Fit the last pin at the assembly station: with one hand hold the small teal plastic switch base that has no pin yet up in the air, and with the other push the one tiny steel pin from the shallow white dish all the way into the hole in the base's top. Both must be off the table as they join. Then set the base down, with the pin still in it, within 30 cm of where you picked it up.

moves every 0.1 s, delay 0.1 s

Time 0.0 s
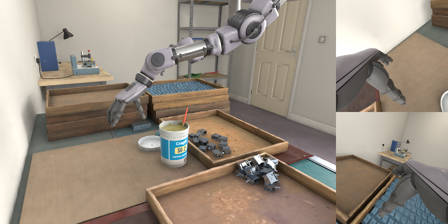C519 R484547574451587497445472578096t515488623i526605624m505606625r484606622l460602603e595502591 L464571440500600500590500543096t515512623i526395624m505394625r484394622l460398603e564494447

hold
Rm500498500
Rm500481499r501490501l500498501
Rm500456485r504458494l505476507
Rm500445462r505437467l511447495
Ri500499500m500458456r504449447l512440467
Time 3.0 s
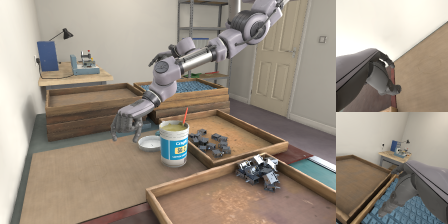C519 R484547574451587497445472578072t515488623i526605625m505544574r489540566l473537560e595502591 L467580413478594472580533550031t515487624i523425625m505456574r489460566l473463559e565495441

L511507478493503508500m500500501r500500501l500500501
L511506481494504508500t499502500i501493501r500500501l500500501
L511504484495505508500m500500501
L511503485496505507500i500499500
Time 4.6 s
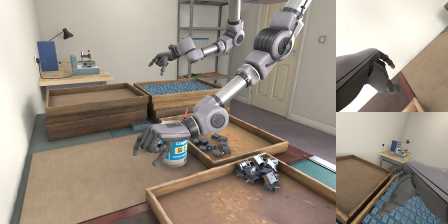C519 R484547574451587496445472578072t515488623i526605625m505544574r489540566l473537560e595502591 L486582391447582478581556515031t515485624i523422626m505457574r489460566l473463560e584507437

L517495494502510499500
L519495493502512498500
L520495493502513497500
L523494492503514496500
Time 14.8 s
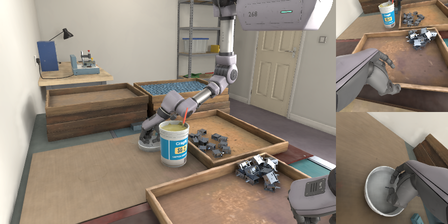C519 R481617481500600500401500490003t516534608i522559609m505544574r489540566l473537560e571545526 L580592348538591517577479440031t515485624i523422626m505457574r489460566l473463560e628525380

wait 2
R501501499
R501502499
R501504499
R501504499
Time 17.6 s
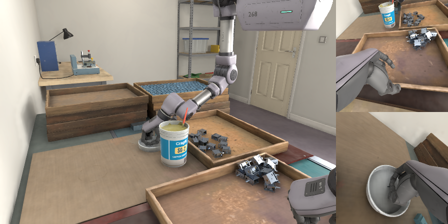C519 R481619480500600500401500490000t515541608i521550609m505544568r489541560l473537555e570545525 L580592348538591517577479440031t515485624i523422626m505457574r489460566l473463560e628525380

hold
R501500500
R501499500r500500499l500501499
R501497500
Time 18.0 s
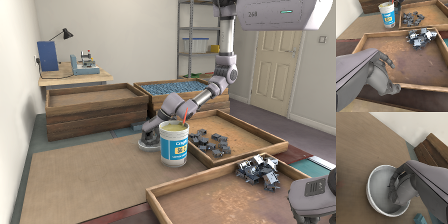C519 R482619480500600500401500490000t515541608i521550609m505544565r488542559l473538554e571545525 L580592348538591517577479440031t515485624i523422626m505457574r489460566l473463560e628525380

R500494500
R500490500
R500488501
R500490501
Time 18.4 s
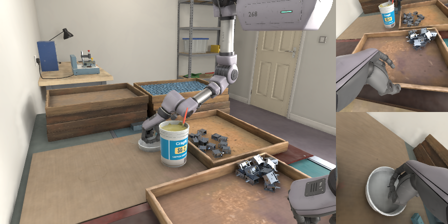C519 R482615480500600500401500490000t515541608i521550609m505544565r488541558l472539553e572545526 L580592348538591517577479440031t515485624i523422626m505457574r489460566l473463560e628525380

R500493500
R500496499
hold
R499499500
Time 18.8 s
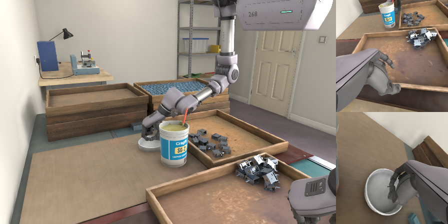C519 R482613480500600500401500490000t515541608i521550609m505544565r488541558l472539553e572544526 L580592348538591517577479440031t515485624i523422626m505457574r489460566l473463560e628525380

hold
hold
R500499499499498500500
R500496497499497501500
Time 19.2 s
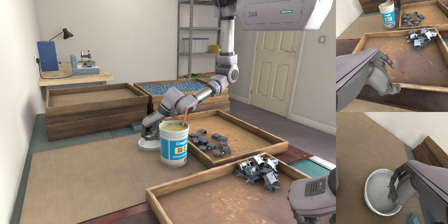C519 R482613480500600500401500489000t515541608i521550609m505544565r488541558l472539553e572544526 L580592348538591517577479440031t515485624i523422626m505457574r489460566l473463560e628525380

R499493495498494502500
R498490492497491503500
R497485489497487504500
R497482487496485506500
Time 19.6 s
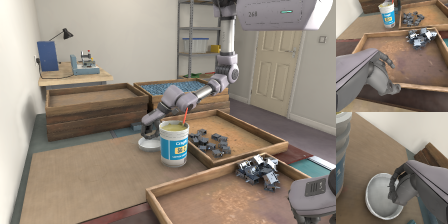C519 R481608477496600496403495476000t515541608i521550609m505544565r488541558l472539553e573544528 L580592348538591517577479440031t515485624i523422626m505457574r489460566l473463560e628525380

R498481486495484507500
R498480487495484507500
R498479487495484508500
R498479487495485508500
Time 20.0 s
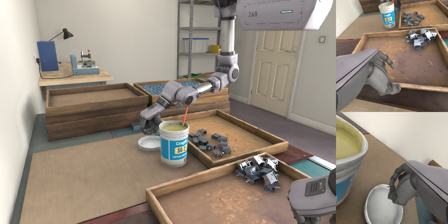C519 R479600470487598487412483455000t515541608i521550609m505544565r488541558l472539553e574544531 L580592348538591517577479440031t515485624i523422626m505457574r489460566l473463560e628525380

R500479486495485508500
R500479486494485509500
R500480487494485510500
R501480487495485510500
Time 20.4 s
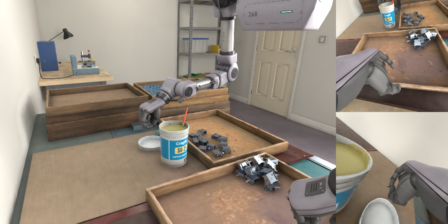C519 R479592465479595477425470441000t515541608i521550609m505544565r488541558l472539553e574543534 L580592348538591517577479440031t515485624i523422626m505457574r489460566l473463560e628525380

R502480486495486510500
R502480484494486510500
R503480484494485511500
R503480483494485511500
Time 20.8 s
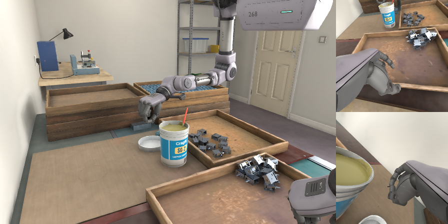C519 R480582457470588464448453429000t515541608i521550609m505544565r488541558l472539553e572543538 L580592348538591517577479440031t515485624i523422626m505457574r489460566l473463560e628525380

R503481482495486510500
R503482481495486510500
R505482480495485511500
R505482479496484511500
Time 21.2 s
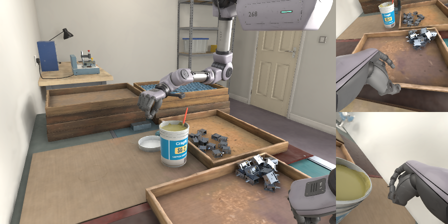C519 R481574449465580451472441424000t515541608i521550609m505544565r488541558l472539553e567542540 L580592348538591517577479440031t515485624i523422626m505457574r489460566l473463560e628525380

R505483478496485511500
R505483478496485511500
R506484478496485511500
R506484478497484511500
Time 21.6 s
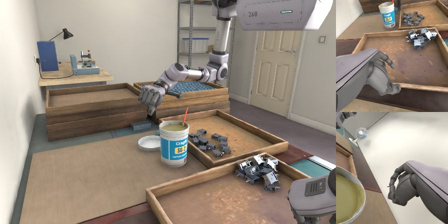C519 R483566439465571439499435424000t515541608i521550609m505544565r488541558l472539553e560543539 L580592348538591517577479440031t515485624i523422626m505457574r489460566l473463560e628525380

R506485479497484511500
R507484479496485511500
R507484479496485511500
R508485480496486512500
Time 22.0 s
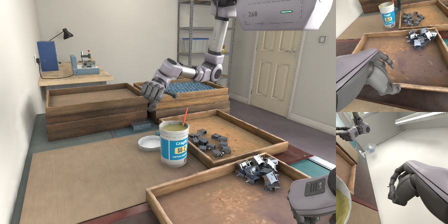C519 R486559429468562428526433430000t515541608i521550609m505544565r488541558l472539553e553543535 L580592348538591517577479440031t515485624i523422626m505457574r489460566l473463560e628525380

R509485480495486512500
R511485481494486512500
R512485481494487512500
R514486481493488513500
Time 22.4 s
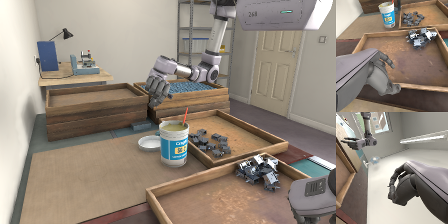C519 R490553422472552419548435441000t515541608i521550609m505544565r488541558l472539553e549543531 L580592348538591517577479440031t515485624i523422626m505457574r489460566l473463560e628525380

R516487481492489513500
R518487482491490512500
R521487482490491512500
R523488482488493511500
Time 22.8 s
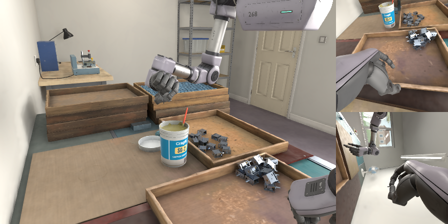C519 R497546413476536410568440458000t515541608i521550609m505544565r488541558l472539553e548544523 L580592348538591517577479440031t515485624i523422626m505457574r489460566l473463560e628525380

R526488482487495511500
R526488483487496510500
R523490485489498508500
R519492488490499506500
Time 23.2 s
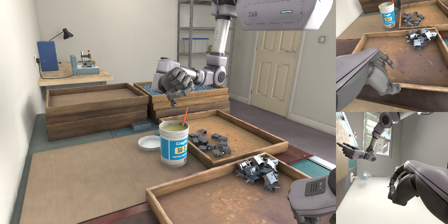C519 R509540405478513403580446475000t515541608i521550609m505544565r488541558l472539553e556545514 L580592348538591517577479440031t515485624i523422626m505457574r489460566l473463560e628525380

R514494492493500504500
R509496495495500502500
hold
hold
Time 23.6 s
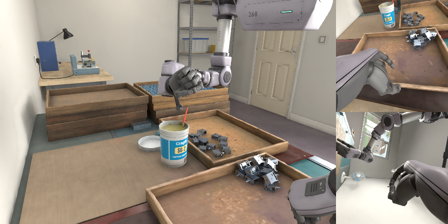C519 R514538402478505403582447479000t515541608i521550609m505544565r488541558l472539553e559545511 L580592348538591517577479440031t515485624i523422626m505457574r489460566l473463560e628525380

R500500500
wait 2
B500498495
B501495488
R499500501500500501500 B502492478
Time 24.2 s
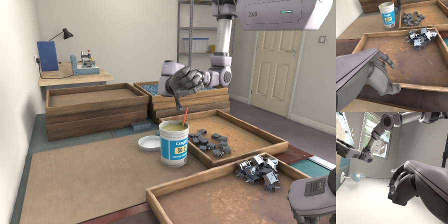C519 R513538403478505403582447479000t515541608i521550609m505544565r488541558l472539553e559545511 L580592348538591516577479439031t515485624i523422626m505457574r489460566l473463560e628525380

B503489470
B504486461
B505482453
B505479445
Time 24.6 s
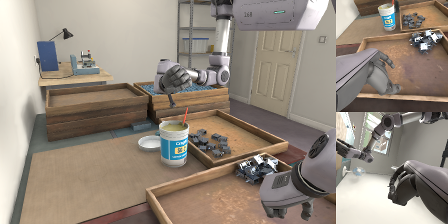C519 R501538416468505405580447470000t515541608i521550609m505544565r488541558l472539553e558545521 L562592355539591512570479432031t515485624i523422626m505457574r489460566l473463560e610525382

B505477440
B506475433
B506473429
B506472425
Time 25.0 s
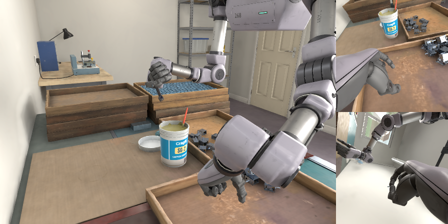C519 R482538443451505413573448456000t515541608i521550609m505544565r488541558l472539553e557545536 L530592372541591505556479420031t515485624i523422626m505457574r489460566l473463560e582525390

B506470421
B506469418
B507469416
B507468415
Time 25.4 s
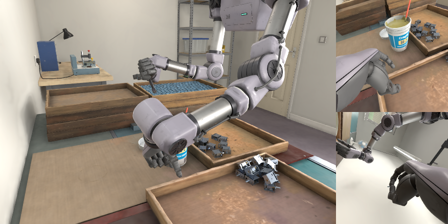C519 R467538476435505425563448442000t515541608i521550609m505544565r488541558l472539553e559545550 L501592397541591497539479410031t515485624i523422626m505457574r489460566l473463560e558525402

B507469417
B506469417
B506470419
B506470423
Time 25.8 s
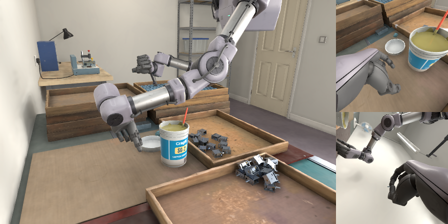C519 R459538519418505443547448429000t515541608i521550609m505544565r488541558l472539553e566545568 L472592434539591487516479403031t515485624i523422626m505457574r489460566l473463560e528525425

B506473429
B506475432
B506477439
B505479445
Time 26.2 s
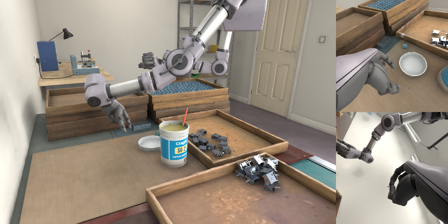C519 R462538562407505464528448420000t515541608i521550609m505544565r488541558l472539553e579545585 L454592476535591478492479403031t515485624i523422626m505457574r489460566l473463560e505525457

B504482453
B503486461
B503489470
B502492478
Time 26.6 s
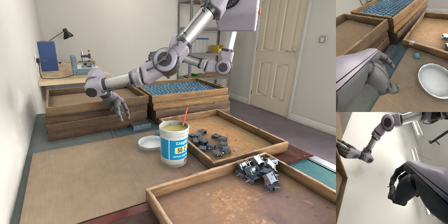C519 R468538585403505477517448417000t515541608i521550609m505544565r488541558l472539553e586545592 L448592501532591473479479404031t515485624i523422626m505457574r489460566l473463560e497525473

B502495487
hold
hold
hold
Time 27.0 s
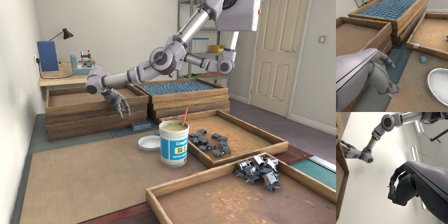C519 R469538590402505480514448416000t515541608i521550609m505544565r488541558l472539553e587545593 L447592507531591472476479405031t515485624i523422626m505457574r489460566l473463560e496525476

hold
hold
hold
L502501500500500499500
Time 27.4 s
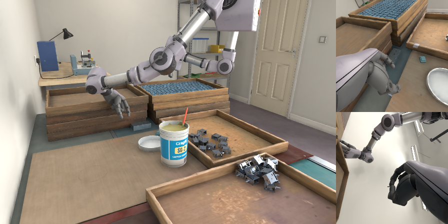C519 R469538590402505480514448416000t515541608i521550609m505544565r488541558l472539553e587545593 L447592507531591472476479405031t515485624i523422626m505457574r489460566l473463560e496525476

L504502500499500497500
L508503500498500495500
L512504500498500493500
L520507500497500490500
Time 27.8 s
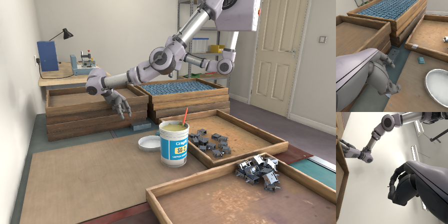C519 R469538590402505480514448416000t515541608i521550609m505544565r488541558l472539553e587545593 L450593507535589471475479405031t515485624i523422626m505457574r489460566l473463560e495525477

L526509500497501488500
L531511500498501488500
L535513500499501487500
L538514499501501488500
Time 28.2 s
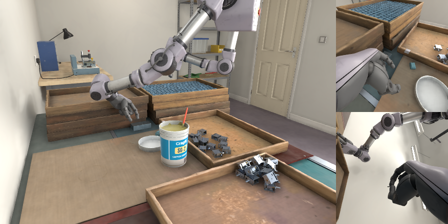C519 R469538590402505480514448416000t515541608i521550609m505544565r488541558l472539553e587545593 L460596507547582468471479406031t515485624i523422626m505457574r489460566l473463560e497526479

L538514499503501491500
L533512499503501493500
L527510499503501495500
L517506500502500497500
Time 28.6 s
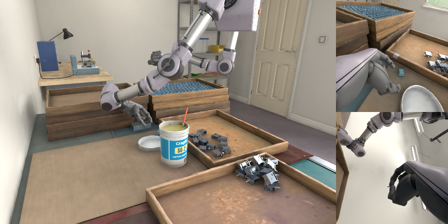C519 R470538590402505480514448416000t515541608i521550609m505544565r488541558l472539553e587545593 L477602506559575469467487406031t515485624i523422626m505457574r489460566l473463560e506532477

L511504499501500499500
L505502499501500499500
hold
hold
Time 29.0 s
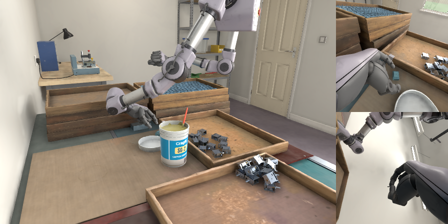C519 R469538590402505480514448416000t515541608i521550609m505544565r488541558l472539553e587545593 L481604506560574470467490406031t515485624i523422626m505457574r489460566l473463560e508533477

hold
hold
L502502501
L504505503
L507509506
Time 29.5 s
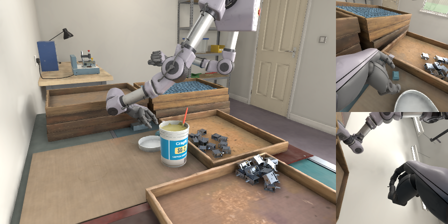C519 R469538590402505480514448416000t515541608i521550609m505544565r488541558l472539553e587545593 L481604506560574470467490406031t515485624i523422626m505457574r489460566l473463560e508533477

L509513507
L510515508500501501500
L509514506
L506513504
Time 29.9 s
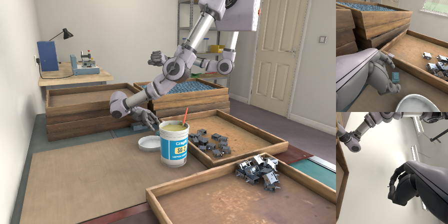C519 R469538590402505480514448416000t515541608i521550609m505544565r488541558l472539553e587545593 L485609509560574470466490406031t515485624i523422626m505457574r489460566l473463560e509534479

L503511502
L501510501
L500509500
L500507500
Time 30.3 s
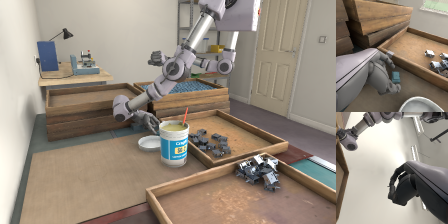C519 R469538590402505480514448416000t515541608i521550609m505544565r488541558l472539553e587545593 L487614510560574470466489407031t515485624i523422626m505457574r489460566l473463560e508534482

L499504500
L500502500
hold
hold
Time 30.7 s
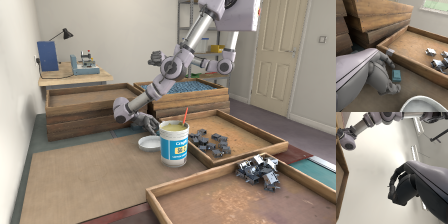C519 R469538590402505480514448416000t515541608i521550609m505544565r488541558l472539553e587545593 L487616510560574470466490407031t515485624i523422626m505457574r489460566l473463560e506533483

Lt500497500i500503500
Lt500495500i499505500
hold
Lt500496500i499505500
Lt500496500i499505500
Li499505500
Lt500496500i499506500
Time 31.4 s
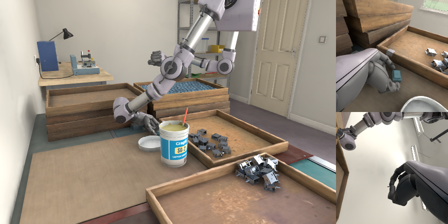C519 R469538590402505480514448416000t515541608i521550609m505544565r488541558l472539553e587545593 L487616510560575470466490407022t515479624i523428626m505457574r489460566l473463560e506533483

Lt500496500i499506500
Lt500496500i499506500
Lt500496500i499507500
Lt500495499i499508498m500500499
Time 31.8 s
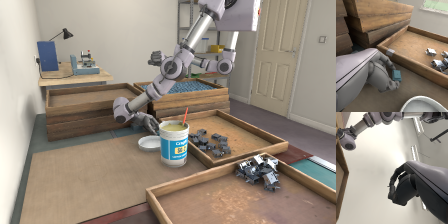C519 R469538590402505480514448416000t515541608i521550609m505544565r488541558l472539553e587545593 L487616510560575470466490407017t515476625i522432627m505457574r489460566l473463560e506533483

Lt501483495i498518493m500500497r500500497l500500498
Lt503472491i498527488
Lt503470490i498528488m500500497r500500497l500500497
Lt503470489m500500497r500500497
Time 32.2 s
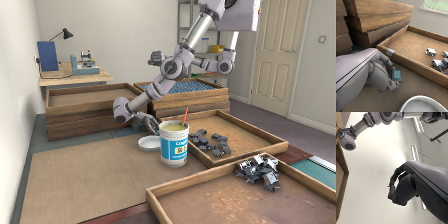C519 R469538590402505480514448416000t515541608i521550609m505544565r488541558l472539553e587545593 L487616510560574470466489407014t515475624i522435625m505456572r489460563l473463558e507533483

Lm500500497l500500498
Lt504471490m500500497r500500497l500500498
Li498528488m500500497r500500497l500500498
hold
L500500501m500500497r500499497l500499498
